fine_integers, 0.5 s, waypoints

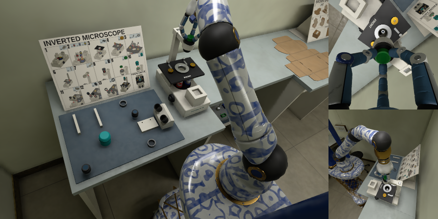R 599 -77 314, 2 0 -100, 97 23 2, 27, tips 0 -22 145, 18 10 146, -19 10 146. Base. Camera 11 409 754, 50 -37 -78, -44 -89 14
59895,-7714,31426,19366,24485,201,2680,0,-2181,14548,1832,1007,14593,-1884,1032,14564,0,0,0

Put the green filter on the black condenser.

59928,-7691,31266,19364,24486,192,3143,0,-2491,14572,2080,1126,14592,-2062,1118,14572,0,1,-2
